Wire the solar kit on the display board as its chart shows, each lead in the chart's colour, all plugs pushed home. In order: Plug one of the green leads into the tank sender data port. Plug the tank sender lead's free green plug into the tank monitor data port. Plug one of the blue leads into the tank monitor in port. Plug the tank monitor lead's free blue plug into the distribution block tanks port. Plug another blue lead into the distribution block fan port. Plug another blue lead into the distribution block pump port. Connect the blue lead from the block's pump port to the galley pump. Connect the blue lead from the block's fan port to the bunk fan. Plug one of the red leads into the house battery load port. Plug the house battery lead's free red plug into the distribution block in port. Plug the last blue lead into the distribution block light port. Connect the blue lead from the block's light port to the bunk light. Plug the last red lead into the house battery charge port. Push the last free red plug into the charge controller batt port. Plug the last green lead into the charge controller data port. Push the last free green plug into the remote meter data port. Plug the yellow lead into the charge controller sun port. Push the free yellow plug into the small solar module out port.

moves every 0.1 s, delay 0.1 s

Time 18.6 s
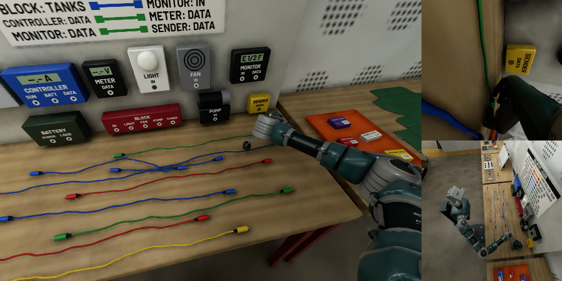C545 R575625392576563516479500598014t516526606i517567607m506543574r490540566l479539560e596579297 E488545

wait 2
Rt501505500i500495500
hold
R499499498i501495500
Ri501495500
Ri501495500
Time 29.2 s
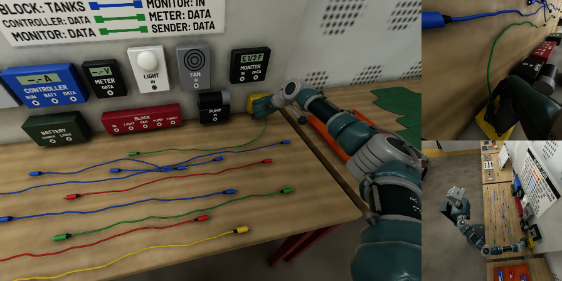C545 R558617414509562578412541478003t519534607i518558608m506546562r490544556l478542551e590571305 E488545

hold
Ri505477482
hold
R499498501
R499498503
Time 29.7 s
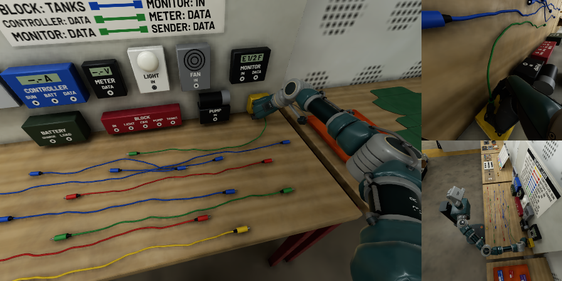C545 R558617415509562578412541478003t519534607i519558608m506546562r490544556l478542551e590571305 E488545

R499498504
R498498504
R498498504
R498498505
R498498506
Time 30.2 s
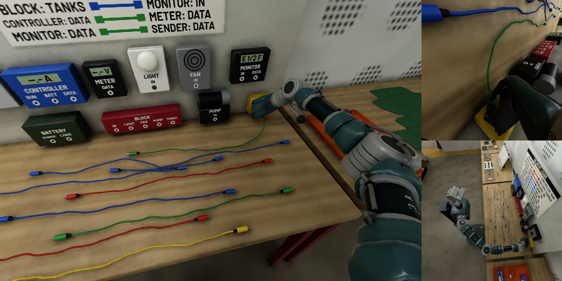C545 R557617416509562578412541478003t519534607i519558608m506546562r490544556l478542551e588571307 E488545

R498498507
R499497507
R499497505
R499497505
R499498506
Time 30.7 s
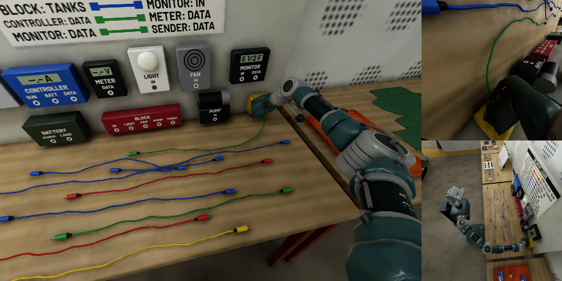C545 R557618418509562578412541477003t520534607i519558608m506546562r490544556l478542551e586571309 E488545

R499498507
R498498508
hold
R499498507
hold
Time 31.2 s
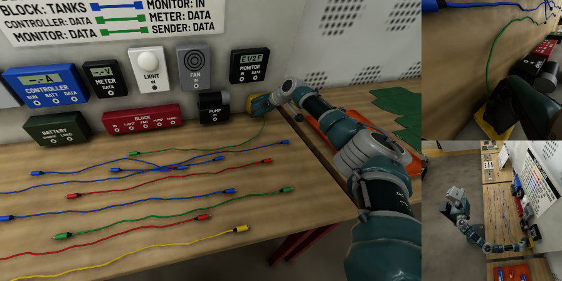C545 R557617419509562578412541477003t521534606i519558608m506546562r490544556l478542551e584571310 E488545

hold
R499498504t499513493i502487493
R500498501t499500500i500499500e503496499
R501498498t499499500i499501500
R500499496t499498500i498502500
R500499495t500497500i499502499
R500497494t500497501i499503500
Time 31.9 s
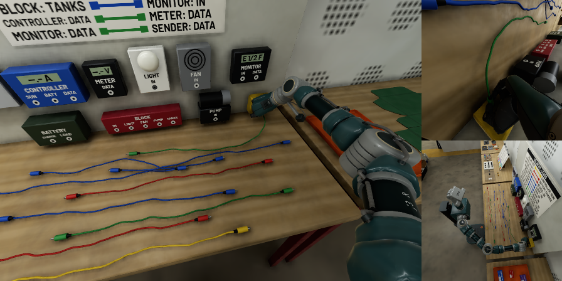C545 R557617418509562578412541478005t521533606i519559608m506546562r490544556l478542551e587570308 E488545

R500491486t499493500i499508500m500499504r500498503l501498502
R500484477t497496500m500499506r500499503l500499502
R502477468m500500506r500498506l500499504
R503472463t498500500m500500506r500499504l500499503
R505471462m500499505r500500504l501497504
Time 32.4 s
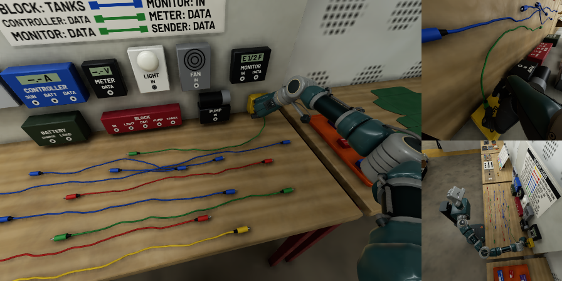C545 R558611409510562578412541478015t519526607i518567608m506545568r490542560l478541554e596567301 E488545

R507472462t499500500m500499504r500500502l501498503
R509473461r500500502
R509473460r500500502l500500502
R510473459r500500502
R511473459r500499501l500501501
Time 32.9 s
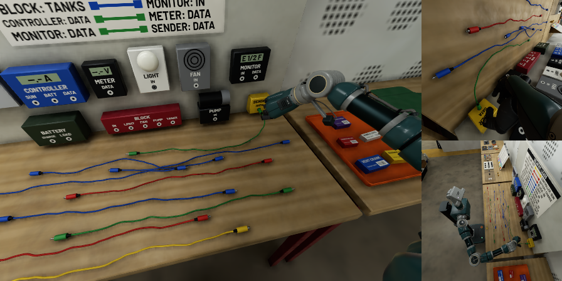C545 R562597389510561578412542478015t517526607i518567608m506544574r490541565l479538558e611560285 E488545

R510478464499500500500r500499501
R507483473
R503491485
hold
R499499499
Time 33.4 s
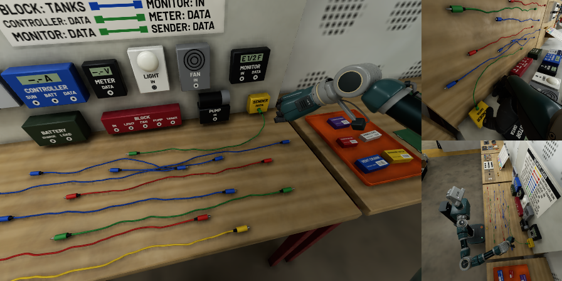C545 R567587373510562578412541478015t517526607i518567608m506544574r490540566l478539559e619555272 E488545

hold
B500501500
B500508500
B499522500
B498538500
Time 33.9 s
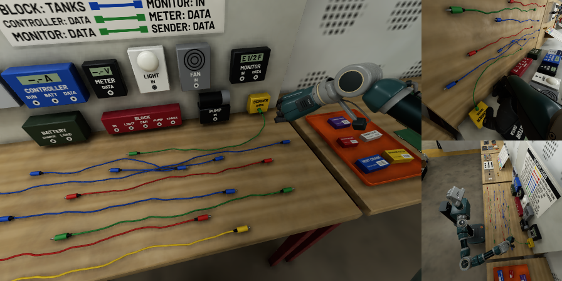C545 R566587373509562578412541478015t517526607i518567608m506544574r490540566l478539559e618555272 E488545

B498550501
B498557501
B498558500
B498554500
R503500499 B498546500
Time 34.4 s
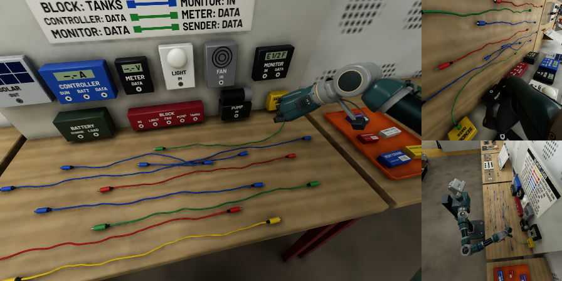C545 R566586373510562578412542478015t517526607i518567608m506544574r490540566l478539559e619555272 E488545

B498533500
B499518500
hold
hold
hold
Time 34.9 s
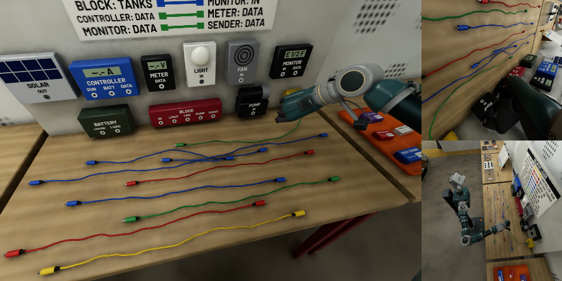C545 R568586373510562578412541478015t517526607i518567608m506544574r490540566l478539559e620555272 E488545

hold
hold
hold
hold
hold
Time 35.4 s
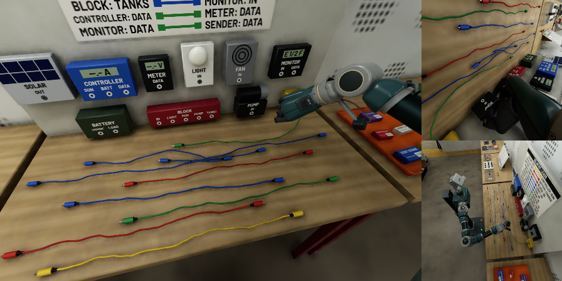C545 R567586373510562578412541478015t517526607i518567608m506544574r490540566l478539559e619555272 E488545

R493498498498503502500
R485497496496507505500
R478496496494511508500
R474497495492513509500
R473497495492513510500
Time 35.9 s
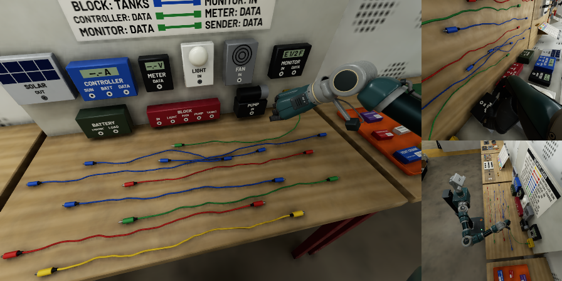C545 R562586372512567573407534484015t517526607i518567608m506544574r490540566l478539559e618556274 E488545

R473497496492513510500
R473498496492513510500
R472499497491514510500
R473500497491514510500
R473500497492514510500
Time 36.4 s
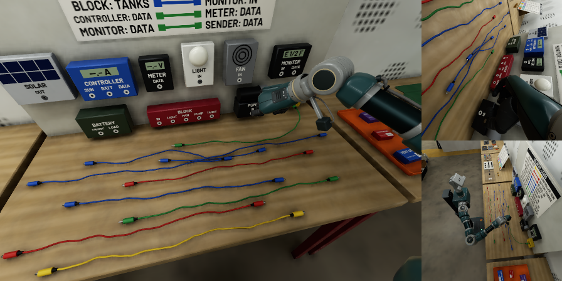C545 R548586370515580558401515505015t517526607i518567608m506544574r490540566l478539559e614558282 E488545

R474500497492513511500
R473501498492513511500
R474502499492514510500
R473502499492514510500e490502513
R474502499492513510500e491501512
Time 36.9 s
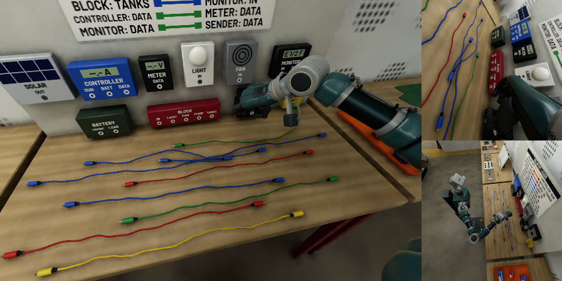C545 R534587369511590541404499528015t517526607i518567608m506544574r490540566l478539559e609560289 E488545

R474503499492513510500
R475504499492514510500
R475504499492514510500
R475505500491513510500
R474506500491513511500
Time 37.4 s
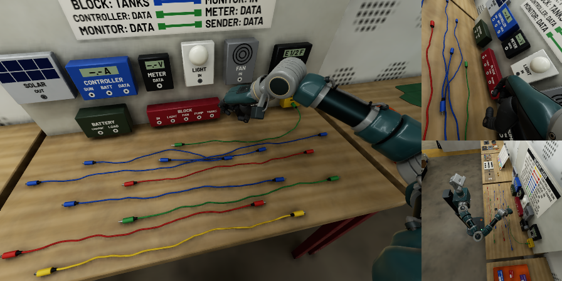C545 R520588368502597525416488553015t517526607i518567608m506544574r490540566l478539559e603561296 E488545

R475507500492514510500
R476507500492514510500
R476507501492514510500
R476508501492514510500
R476510501492513510500
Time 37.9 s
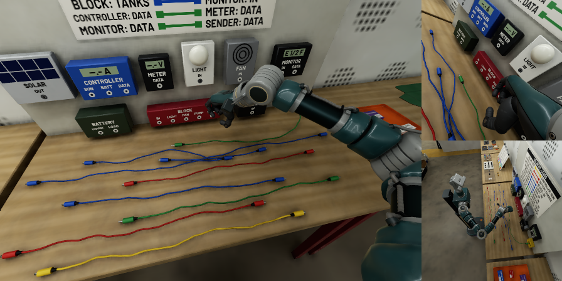C545 R508592369489599512432484572015t517526607i518567608m506544574r490540566l478539559e597565301 E488545

R477510501492513510500
R477511501492514510500
R477511501492514510500
R478513501492514510500
R479514501492514510500
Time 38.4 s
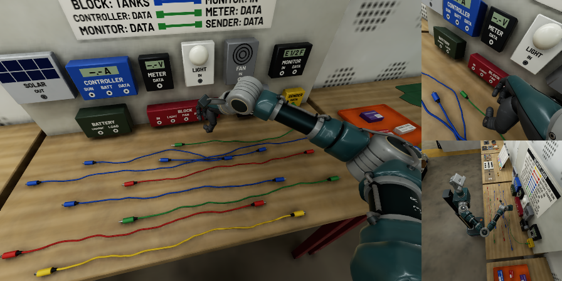C545 R494598370470595501458486590015t517526607i518567608m506544574r490540566l478539559e589571306 E488545

R480515501492513510500
R481516501492513510500e488513502
R483519501492514510500
R485521501492513510500
R488524500494509507500
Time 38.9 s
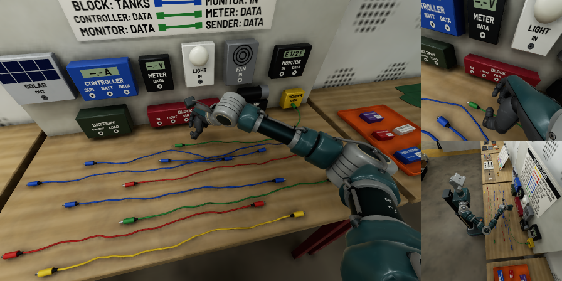C545 R483608371452588496484496599015t517526607i518567608m506544574r490540566l478539559e582580308 E488545

R491523500497505504500
R494515499
hold
hold
hold
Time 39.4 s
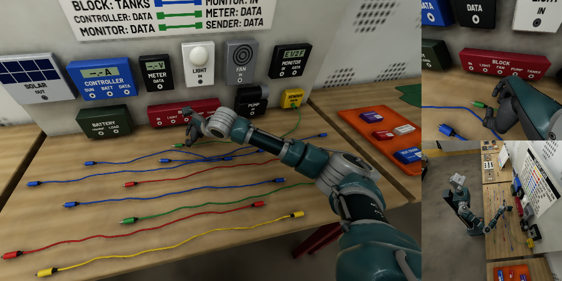C545 R479617371445584496493501600015t517526607i518567608m506544574r490540566l478539559e579586307 E488545

hold
hold
R500500500
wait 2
R500499499
hold
R498499498t500501500
R492501498
R486503497501498500500
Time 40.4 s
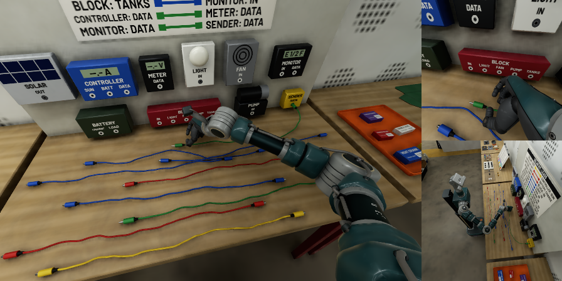C545 R479617372446584496493501600014t517526607i518567608m506544574r490540566l478539559e579586307 E488545

R482509497501497500500
R482515496501497500500
R487518497
R494518498e496504500
R498513499500500500500e499502500
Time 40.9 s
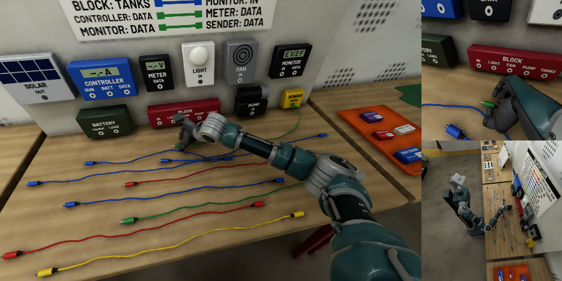C545 R472623371446584495489499599014t517527607i518567608m506544574r490540566l478539559e574589308 E488545

R500507499
R499503498
hold
R499502499
hold
